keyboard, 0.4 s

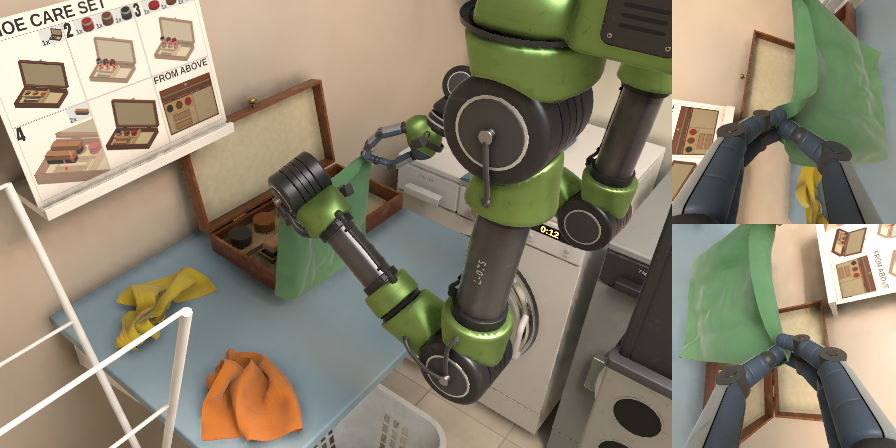R 63 663 1159, -93 37 5, -34 -89 30, 0, tips 0 -4 145, 12 0 145, -12 3 147. L -72 664 1001, -18 37 91, 34 89 -29, 0, tips 0 3 145, 12 -5 147, -12 -7 146. Base. Camera 1815, 0 59 81, 100 1 0

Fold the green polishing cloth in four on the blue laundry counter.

R> a8 f24 w6 k1 L> a8 f23 w7 l1
